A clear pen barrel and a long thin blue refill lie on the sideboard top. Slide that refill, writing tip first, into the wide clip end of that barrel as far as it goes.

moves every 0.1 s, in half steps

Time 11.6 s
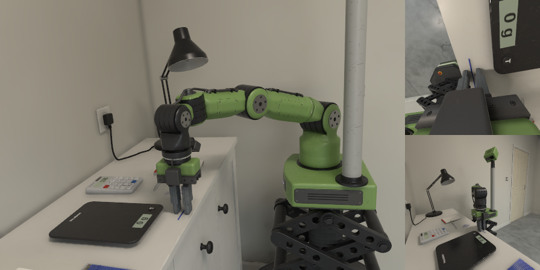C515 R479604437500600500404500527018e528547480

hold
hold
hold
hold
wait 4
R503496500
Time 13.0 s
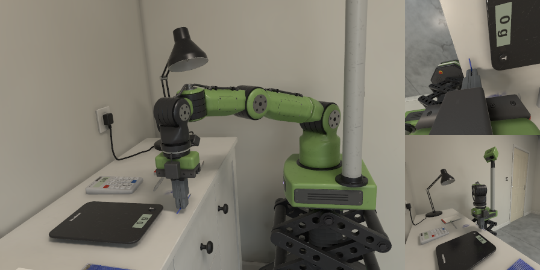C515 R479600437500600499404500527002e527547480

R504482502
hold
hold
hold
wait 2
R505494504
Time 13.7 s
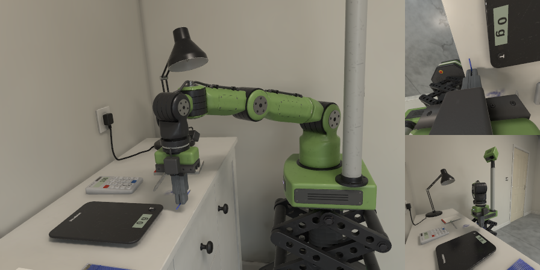C515 R479598437500600500404500527002e527548479

R506494505
hold
hold
hold
hold
R501498504500506500500
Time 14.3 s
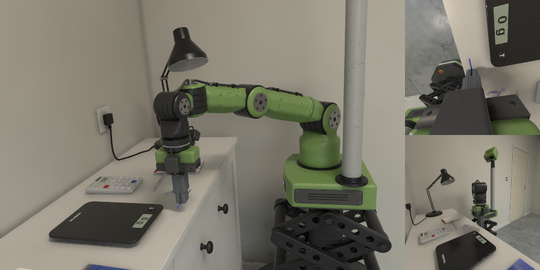C515 R479597437500600500404500527002e528546480

R495498511500518500500
R487498519500538500500
R476496529500562500500
R470498541499584498500
R465500551499600498500
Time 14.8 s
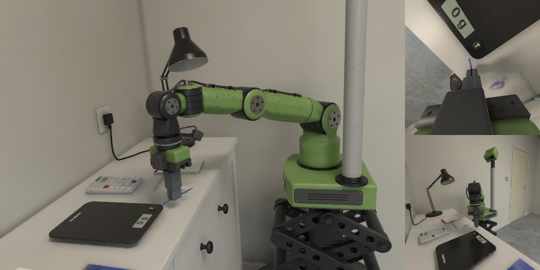C515 R473598444501600499431502572002e526548481

R462498564497614500500
R462500578497628500500e492462540
R467500595497636500500e495442552
R475500603496638501500e499438557
R487500610497636502500e503438564
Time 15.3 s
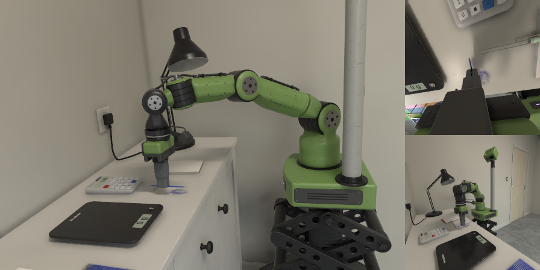C515 R464598467498600495541505591002e524537493

R500500615498630501500
R511498612498618501500
R518494605500600503500
R523494591501584502500
R524492576501568502500
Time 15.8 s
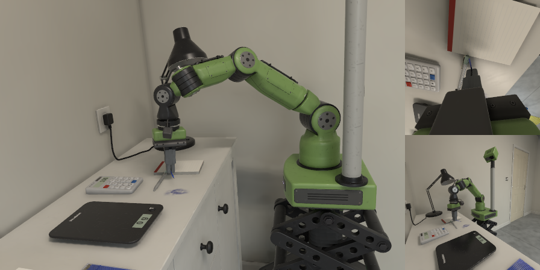C515 R467598494493600499598507519002e526524513

R521492561501554502500
R517492549498540501500
R513496532498526501500
R507496517500512500500
hold
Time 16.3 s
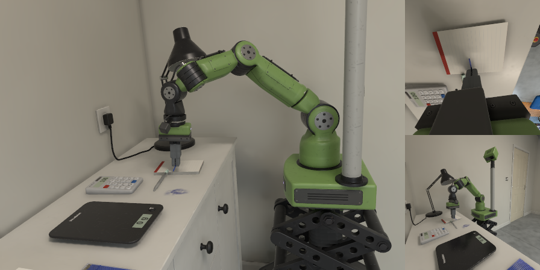C515 R470597503492600501599508493002e529520523

R503498500500500500500
R503498500
hold
hold
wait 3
R500498514502504499500
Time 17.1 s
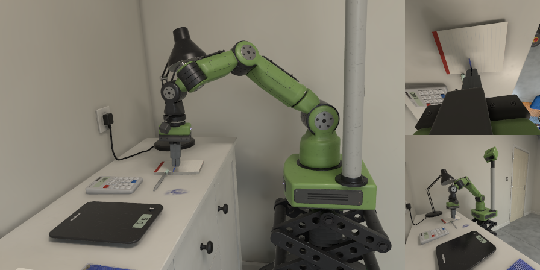C515 R470597503492600501599508493002e529520522

R498498531505508497500
R494498553507512493500
R493498569507516490500
R494502571507516490500
R494504561509514491500
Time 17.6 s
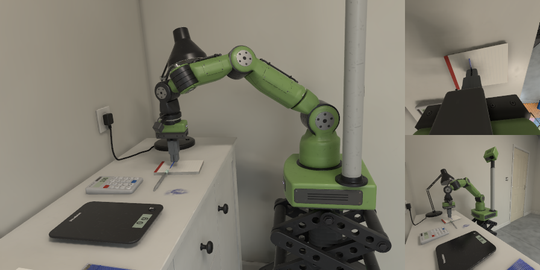C515 R468598516499600506598502482002e526523521

R495506535
R499506508503504498500
R500502497
R501500494
R502500496
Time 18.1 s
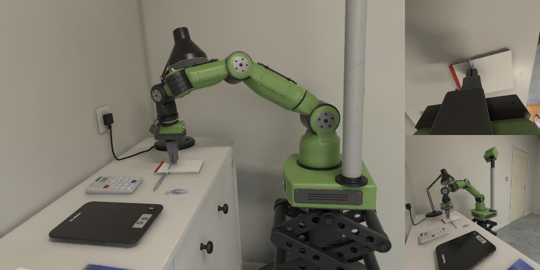C515 R467599520502600510598500478002e523527519

hold
hold
hold
R500498497
R501498494
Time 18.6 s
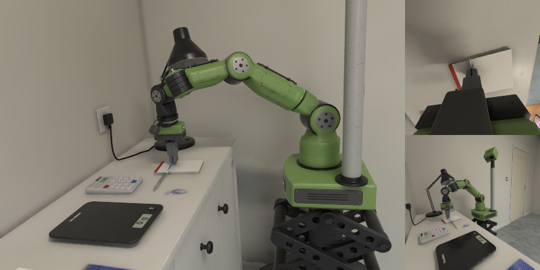C515 R466600519502600509598500478002e523527519

R500498490
R499498488
R498498487
R498498484
R498500480
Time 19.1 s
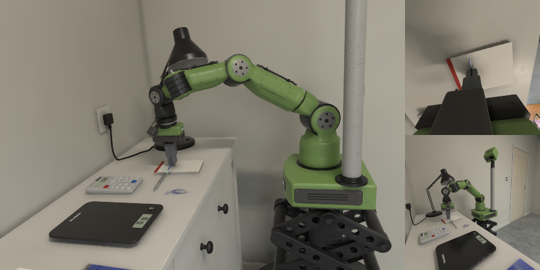C515 R466600515502600509598500478002e523528516

R497500475
R497500475
R497500475
R497500475
R497500475
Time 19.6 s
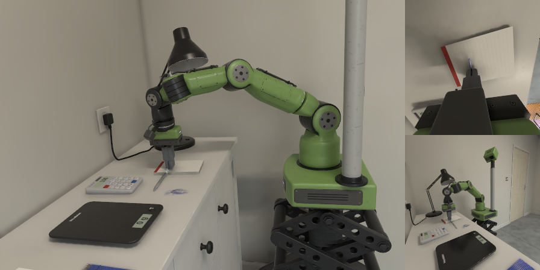C515 R464600508502600509598500478002e522531510

R496500481
R499498488
R500498497
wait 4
R503498500500500500516
hold
hold
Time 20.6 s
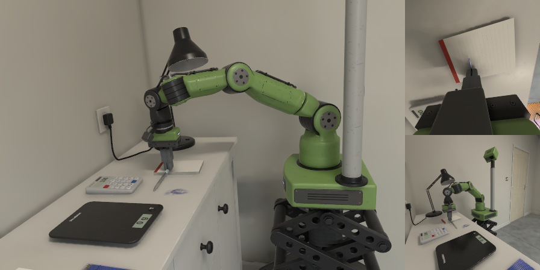C515 R463601506502600509598500478002e521533508

hold
hold
hold
R503496500498500501512
R502494499
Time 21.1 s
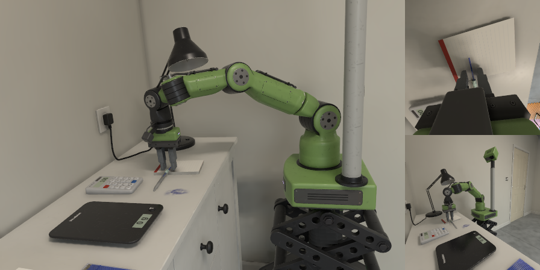C515 R463601506502600509598500478030e521533508

R500490493
R496490473
R492490454
R490496441
R489502439
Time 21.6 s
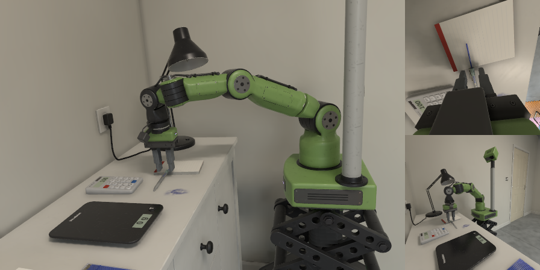C515 R462599497502600509598500478030e521538501

R491510450
R495516465498498501500
R497516478
R498510487
R501504494
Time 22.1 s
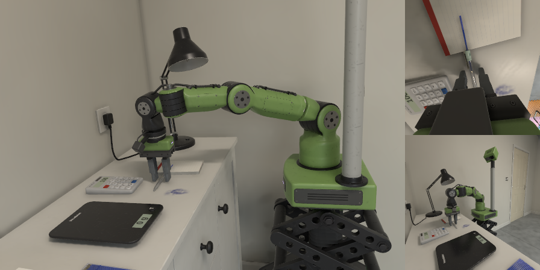C515 R459603488502600509598500479030e519546495

hold
hold
hold
hold
R503496500500500500479
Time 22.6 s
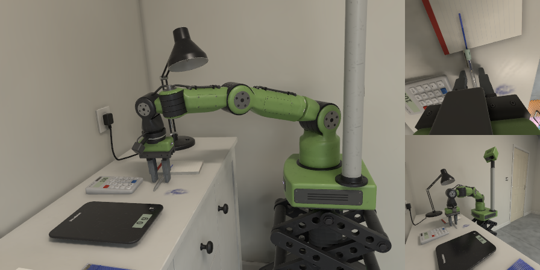C515 R459603487502600508598500479030e519546495

hold
hold
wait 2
R502498503500500500497
hold
hold
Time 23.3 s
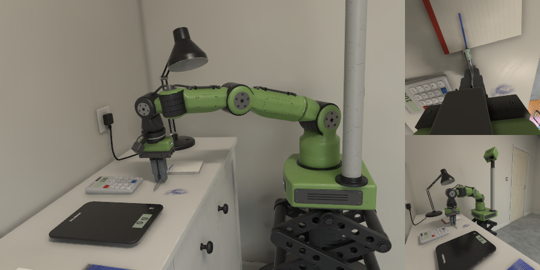C515 R459603487502600509598500479009e519546495

hold
R504494502503500500500
R505486504504502499500
R510478510510502497500
R516474518519500496500
R523474525527500496500
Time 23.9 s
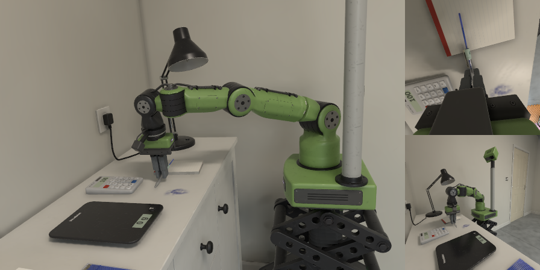C515 R461600489504599517598500478009e520547493

R530474532530500494500
R534474537533500491500
R535474539536500492500
R535476539536500492500
R535474539534500493500
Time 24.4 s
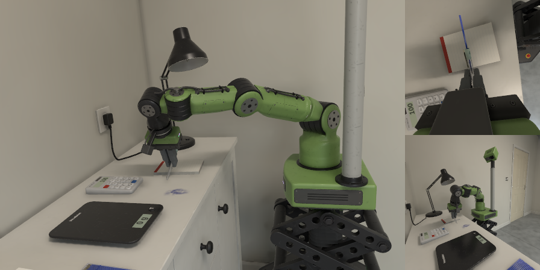C515 R468594498510589545598500478009e525544486

R534474537531500492500
R530476532530500494500
R523482525524500495500
R516486516515500497500
R509492509
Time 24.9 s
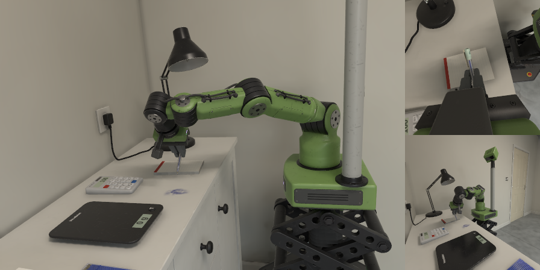C515 R475589505514576564598500478009e529544479

hold
hold
hold
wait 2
R498502497496500501500
R493506490490500503500
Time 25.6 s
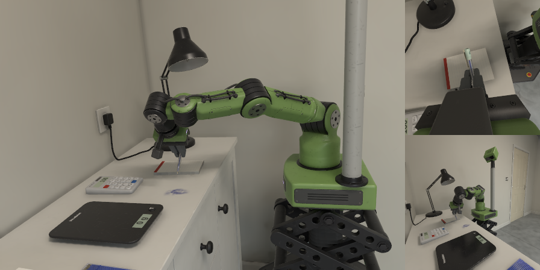C515 R474589505514577563598500478009e529545479

R483514480479500505500
R475518471470500506500
R470520468464500508500
R469522463461500511500
R468522462461500511500
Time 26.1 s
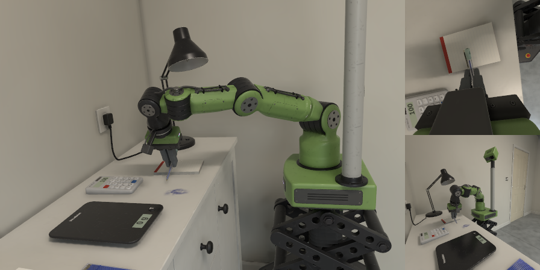C515 R467595496508592538598500478009e524544487

R468522462463500509500
R471522466464500508500
R476522470469500508500
R483520480476500505500
R492518489485500503500
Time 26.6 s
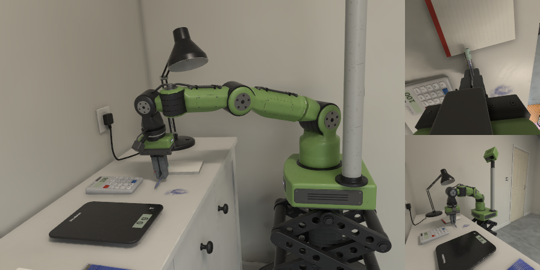C515 R460601489503599513598499478009e520546494

R498512497492500503500
R502506499
R503502500498500501500
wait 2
R503498500500500500513
hold
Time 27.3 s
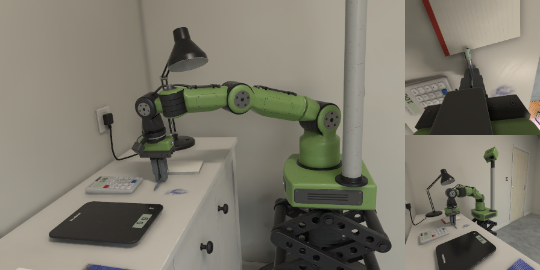C515 R460603488502599510598500478009e519545495

hold
hold
hold
hold
hold
R504490502
